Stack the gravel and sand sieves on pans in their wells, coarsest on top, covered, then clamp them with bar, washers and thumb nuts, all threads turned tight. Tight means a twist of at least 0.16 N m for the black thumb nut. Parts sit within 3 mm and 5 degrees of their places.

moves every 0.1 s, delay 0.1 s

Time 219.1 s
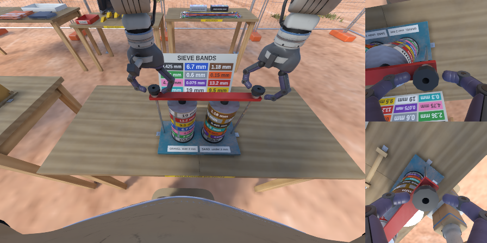C553 R561571332500600500558500419050t500467631i500534632e588489283 L476571333501600501401501510050t500533631i500467632e437493291

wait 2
R500499499500501500500t500505499i500494499 Lt500495499i500505499
R500499499500503500500 L500499498500502500500
R499498499500506500500 L500499498500506500500
R499498499500511500500t500506500i500494499 L499498499500512500500t500495499i500506499
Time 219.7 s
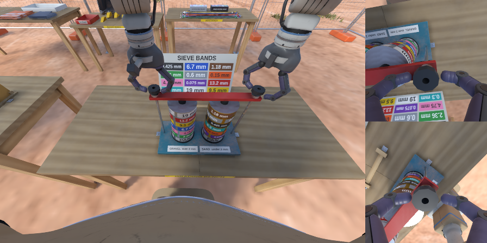C553 R561571332500600499556499417043t500470630i500530631e589489283 L476571332501600500401501512043t500530630i500470631e437493291

R499498499500521500500t500507500i500494500 L499498499500522499500t500493500
R499498499500532500500t500501500 L499499499500533499500i500505500
R500499498500542500500i500499499 L499499499500543500500t500501500i500501500
R500499498500548500500t500502498i500494497e502507505 L500499498500549500500t500499498i500506497
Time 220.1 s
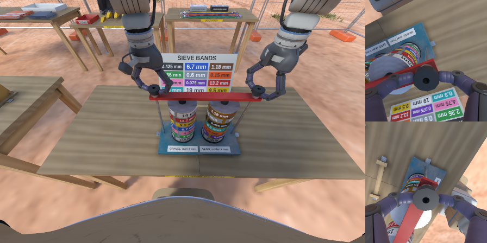C553 R561571332500600499530499404035t500474631i500525631e590491284 L476571333502600500409502541034t500525630i500474631e437491290

R500499499500549499500t500507497i500490495 L500499498501551500500t500496497i500511495
R500498499500551499500t500509496i500488495e500504504 L500499499501552499500t500492497i500512495
R500498498500551500500e500502502 L500498499500552500500
R500498498500551500500t500509497i500488496 L500498498500552500500t500491497i500512496
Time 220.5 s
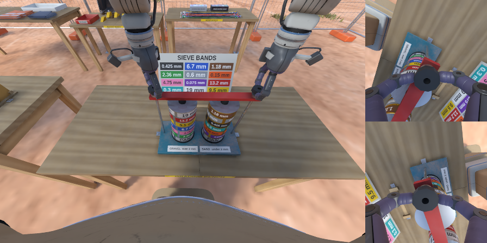C553 R561571332500600499460499408033t500474630i500524630e591492285 L476571332501600499460501592033t500526629i500477630e438489287

R500498498500550500500e500502502 L500498498500552500500t500492497e504502502
R500498498500550500500 L500498498500552499500
R500498497500552500500i500488495e499501501 L500499498500553499500e503505504
R500499497500551500500 L501499497500552500500e504506504
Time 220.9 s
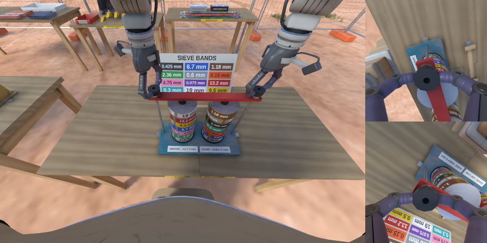C553 R561571332499600500408499460032t500475630i500524631e591492285 L476571332501600498535501594032t500525630i500477630e440487285

R500499497500551500500e498501502 L501498497500552500500e504506505
R500498497500551500500 L501499497500553500500
R500498497500550500500e498503503 L501499496500552500500e504503502
R499499497500551500500 L500499496500553500500e502505504
